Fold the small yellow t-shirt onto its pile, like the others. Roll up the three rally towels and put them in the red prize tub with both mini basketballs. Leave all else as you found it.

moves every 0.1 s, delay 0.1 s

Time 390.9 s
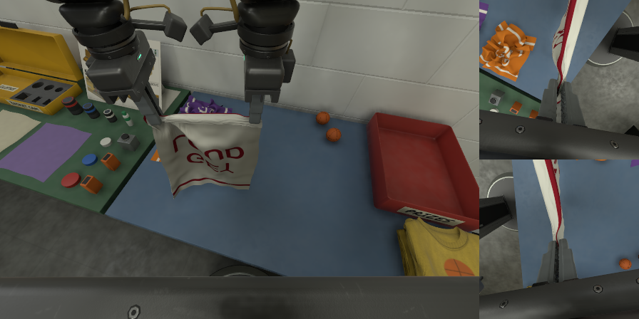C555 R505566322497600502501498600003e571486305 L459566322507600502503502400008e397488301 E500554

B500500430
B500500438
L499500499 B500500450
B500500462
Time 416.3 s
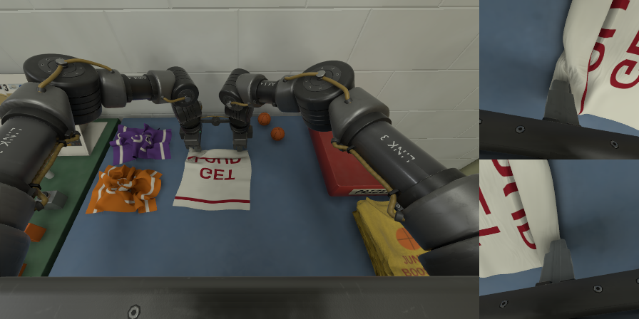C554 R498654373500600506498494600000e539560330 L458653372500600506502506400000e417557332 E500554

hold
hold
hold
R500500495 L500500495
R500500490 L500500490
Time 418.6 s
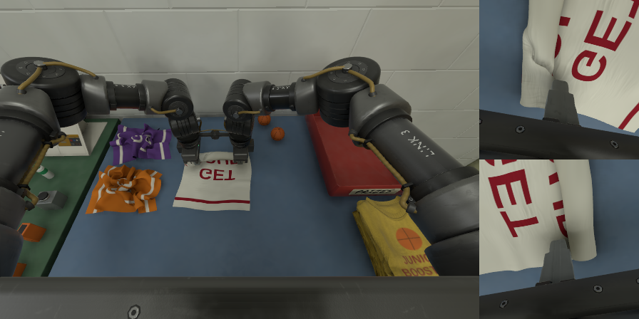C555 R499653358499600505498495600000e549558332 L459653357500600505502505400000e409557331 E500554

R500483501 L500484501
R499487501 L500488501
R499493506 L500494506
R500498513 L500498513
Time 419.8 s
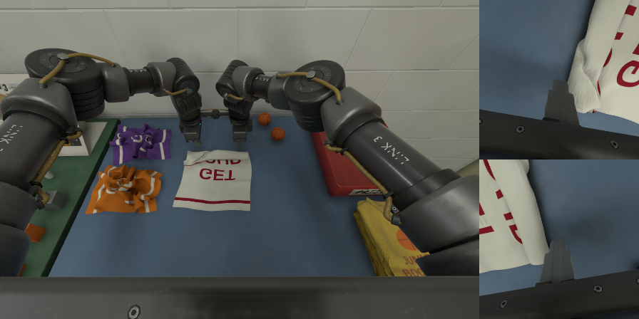C555 R498650377500600505498495600000e534559329 L458649376500600505502505400000e420555333 E500554

hold
R502511500 L502512502
R503522500 L504523504
R504524499 L505525503
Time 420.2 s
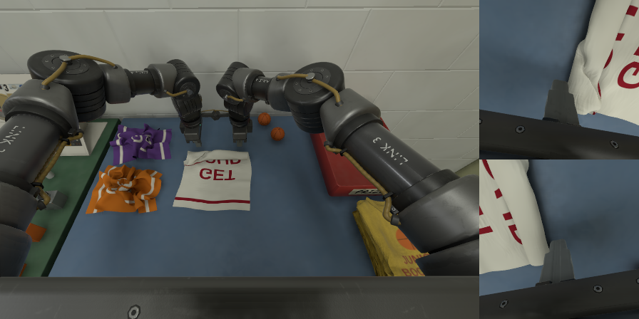C554 R499653377500600505498495600000e534562328 L459654377500600505502505400000e422558333 E500554

R503517499 L504517502
R501508497 L502508498
R500503494 L501503495
R500500492 L500500492
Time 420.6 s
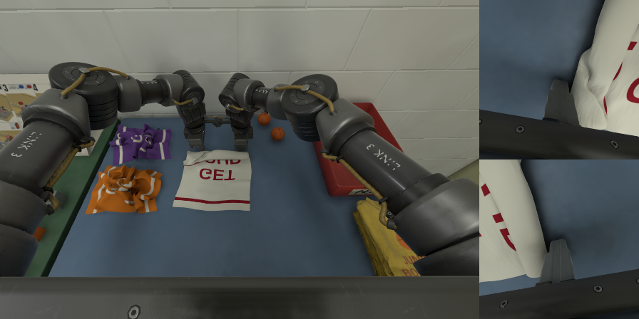C555 R499658376500600505498495600000e535565328 L460658376500600505502505400000e423561333 E500554

R501500491 L500500491
R501499493 L500498492
R500497494 L501497494
R500496494 L500496495
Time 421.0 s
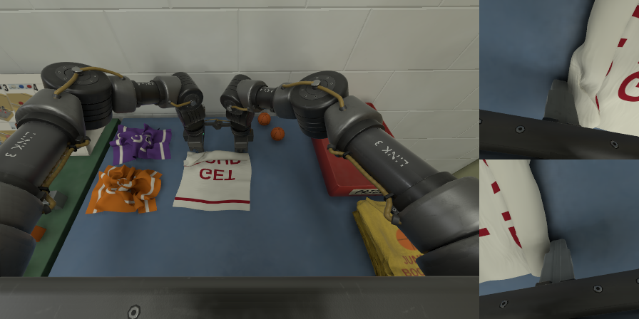C555 R500658373500600505498495600000e539564329 L460658373500600505502505400000e421561332 E500554

R500495494e507492503 L500495495
R500495495 L500495494
R501495494 L500495494
R500494494 L500495494
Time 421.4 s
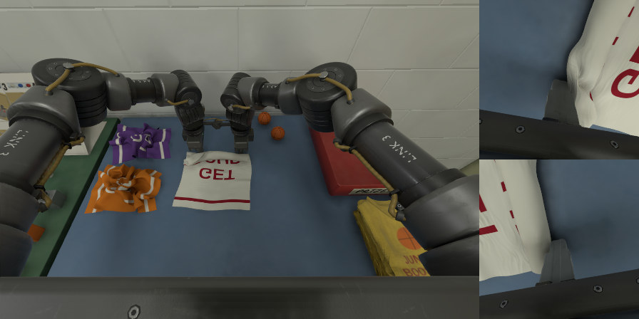C555 R500655371500600505498495600000e541560331 L460655371500600506502506400000e418559332 E500554

R500495493 L500495493
R500496492 L501495492
R501496491 L500496491
R501497490 L500497490
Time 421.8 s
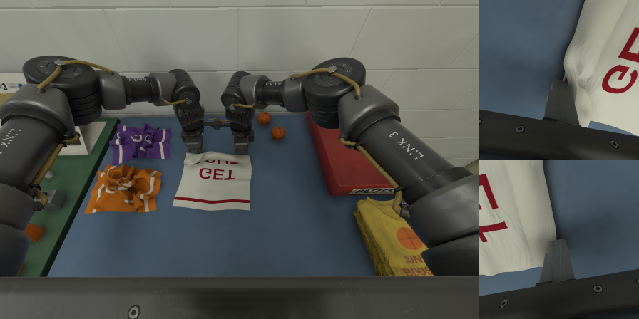C555 R500653368500600505498495600000e544559331 L460653368500600506502506400000e416557332 E500554

R500497489 L500498489
R500499487 L501499488
R500499486 L500499485
R501501483 L500500483
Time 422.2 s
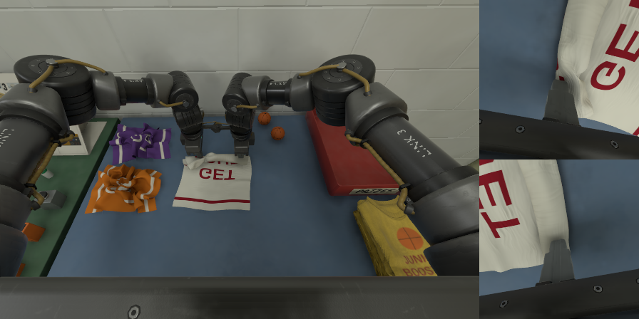C555 R500653363500600505498495600000e547558332 L460653364500600506502506400000e414557332 E500554

R501501482 L501500481
R501500482 L501501482
R500500484 L501500484
R500500487 L500500488
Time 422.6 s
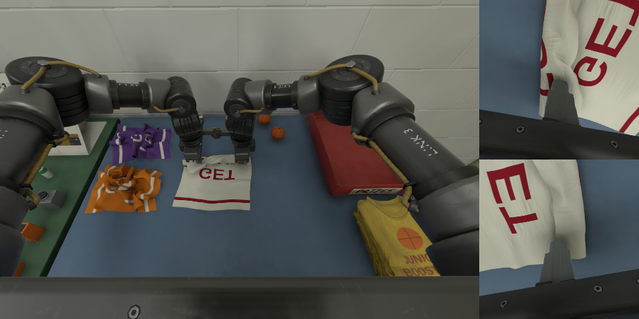C555 R500653356500600505498495600000e551558332 L460653356500600506502506400000e410558331 E500554

R500500491 L500499491
R500495496 L500495496
R500489499 L500490499
R500485501 L500486502
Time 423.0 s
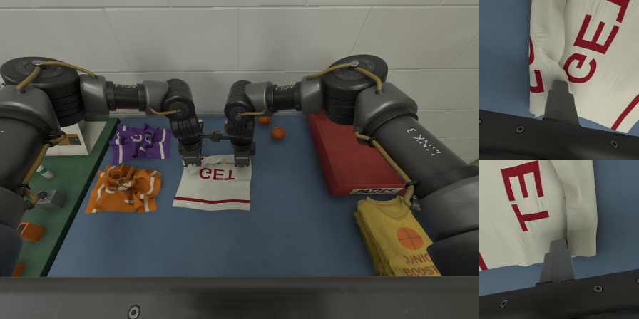C555 R500651354500600505498495600000e552557333 L460651354500600506502506400000e409556331 E500554

R501486502 L500486502
R500491506 L500491506
R500497511 L500496511
R499501518e491498499 L500500518
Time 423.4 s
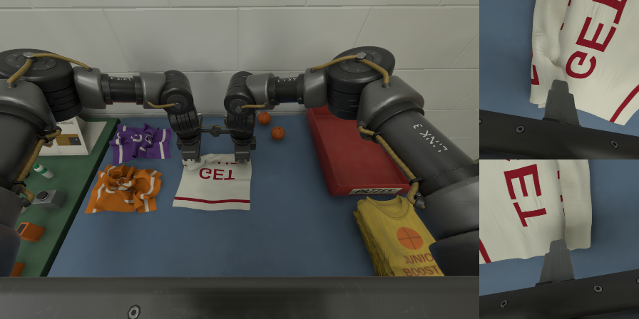C554 R500647356500600505498495600000e552555333 L460647357500600505502505400000e410554331 E500554

R499502524e488498498 L500501524
R499502530e484500497 L499503529e515499504
R499503530 L499504530
R499502521 L499502521
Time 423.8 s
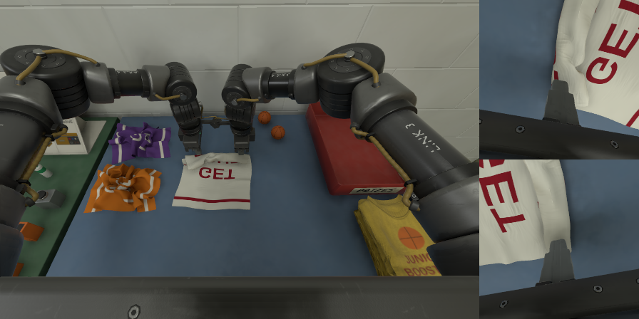C555 R500647367500600505498495600000e546554332 L460647367500600505502505400000e415553332 E500554

R500502508
L500500501
hold
R500499500
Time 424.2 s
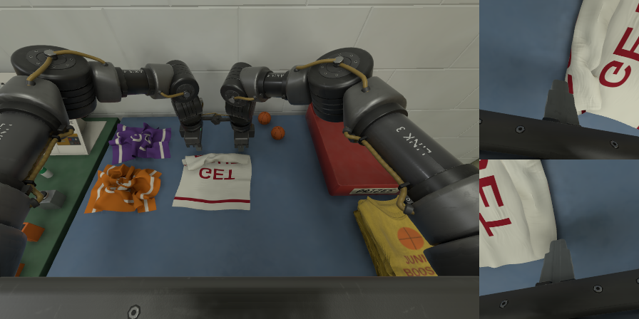C554 R500648369500600505498495600000e544555332 L460648370500600505502505400000e416554332 E500554

R500504502 L500505501
R500513505499500500500 L500513503499500500500
R500520506 L500519504
R500522507499500500500 L500521506499500500500
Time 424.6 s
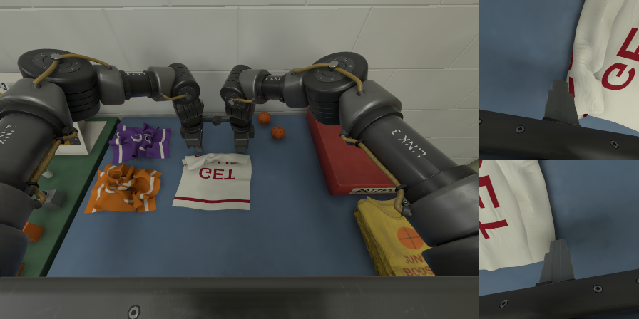C555 R500652371500600504498496600000e542558331 L460652371500600504502504400000e418556333 E500554

R500518504 L500518503
R500509499 L500509498
R500502495 L500502494500500500500
R500498493 L500498493
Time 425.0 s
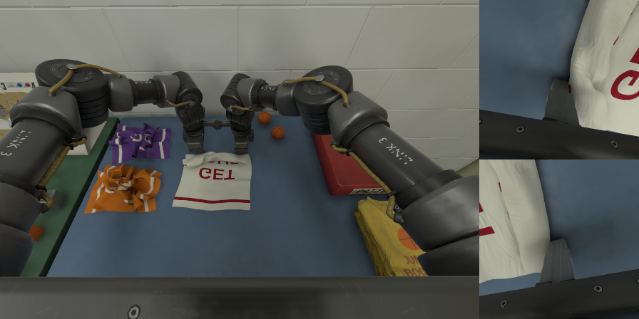C555 R499657371500600504498496600000e540562330 L460657371500600504502504400000e419560332 E500554

R501495493 L500496493
R501492492 L500492492
R500491491 L501491490
R500492490 L501491490
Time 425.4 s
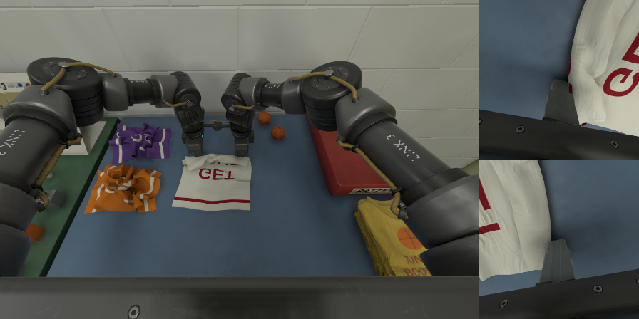C555 R500654368500600504498496600000e543560331 L460655367500600504502504400000e417558332 E500554

R500494490 L501493491
R500495491 L500495491
R501496490 L500497490
R501497488 L500498487
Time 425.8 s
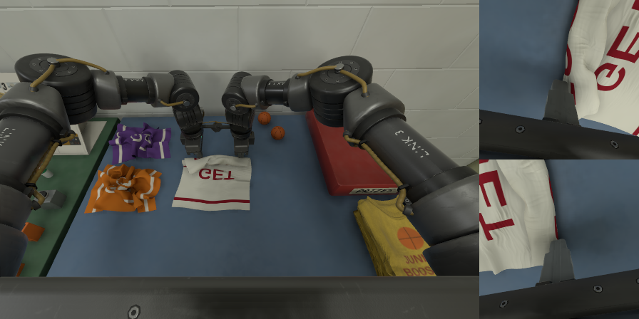C555 R500652364500600504498496600000e547558332 L460652364500600504502504400000e414556332 E500554

R500499486 L500498485
R500499485 L500499485
R501500485 L501499485
R501499485 L501500486
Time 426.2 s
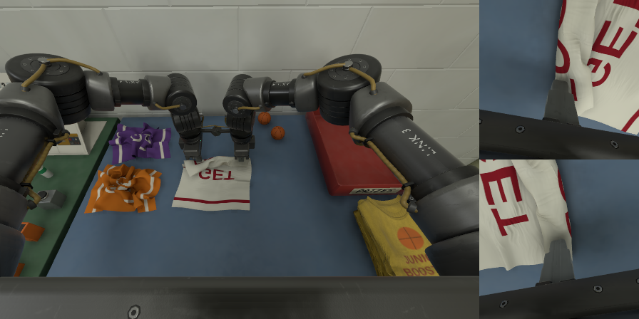C555 R500652358500600504498496600000e550558332 L460652358500600504502504400000e412556331 E500554

R500497488 L501497489
R500492494 L500492494
R500488499 L500487499
R500486501 L500486501
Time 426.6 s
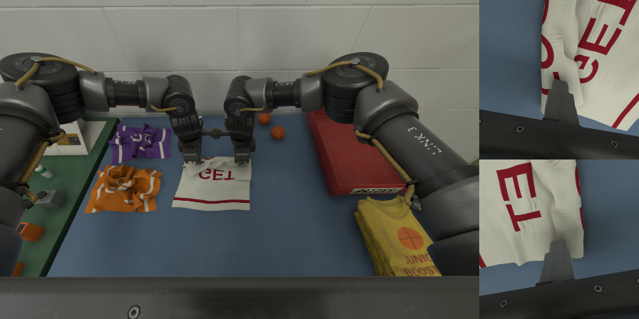C555 R500649355500600504498496600000e552556333 L460649355500600504502504400000e410555331 E500554

R500489507 L500489507
R500495516e493494499 L500495516
R499500524e487498498 L499500524
R499502527e484501498 L499503527
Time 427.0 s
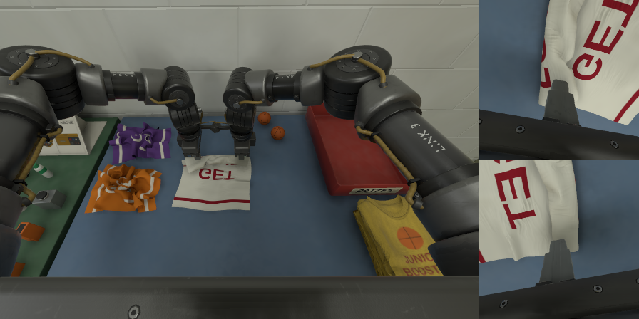C554 R500647361500600504498496600000e549554333 L460647361500600504502504400000e412553332 E500554

R499502521e487503498 L499503522
R500501511e493501499 L500501511
Re498499499
hold
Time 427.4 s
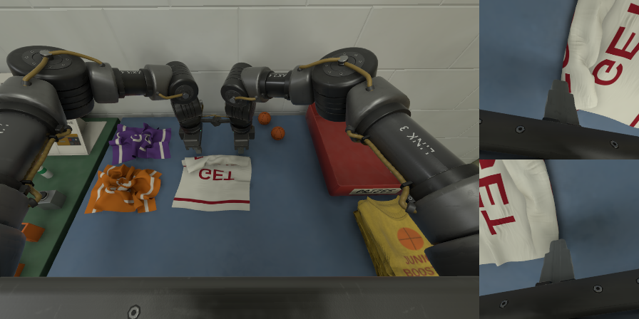C555 R500647366500600504498496600000e546554332 L460647366500600503502503400000e415553332 E500554

hold
hold
hold
R500500501
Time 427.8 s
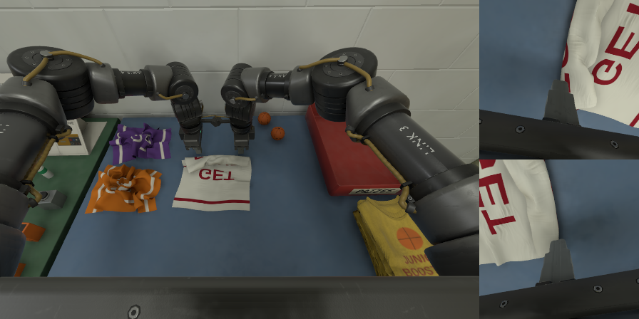C555 R500648366500600504498496600000e546555332 L460648366500600504502504400000e415554332 E500554

R500500501 L500500500
hold
hold
hold
R502501498498500500510 L496500497498500500513
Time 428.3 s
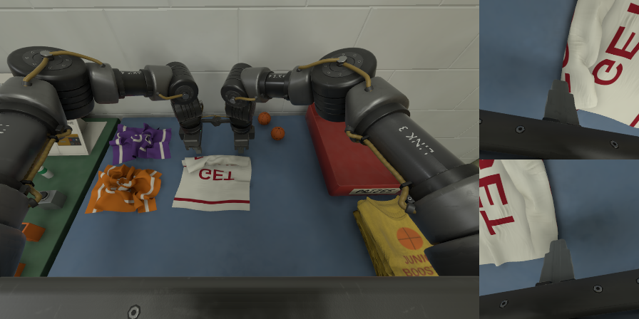C555 R500648367500600504498496600000e545555332 L460648366500600504502504400000e415554332 E500554

R504501497496500500520 L493500493496500500527
R505501496495500500500 L490500491495500500500
R504501496495500500521 L491500491495500499540
R504501496495500500500 L491500491495500499500
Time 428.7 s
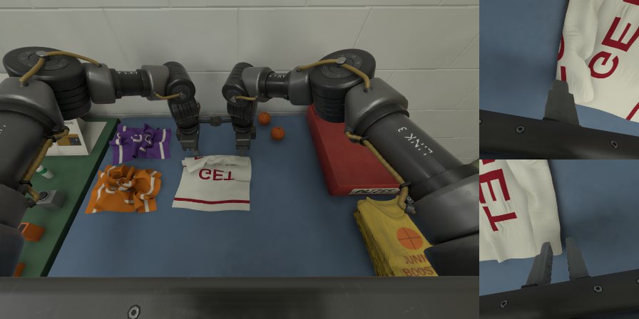C555 R501648365500600498498502600030e545556332 L457648363500600498502498400010e413554332 E500554

R504501497495500500500 L492500491495500500500
R503500498 L494500494
hold
hold
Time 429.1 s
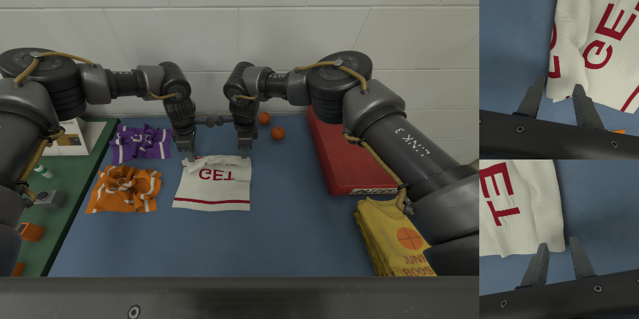C555 R502649364500600493498507600030e545556332 L454648361500600493502493400040e411554331 E500554

hold
hold
R500507500 L500507500
R501514499 L499514501501500500504
R501518499 L498519501
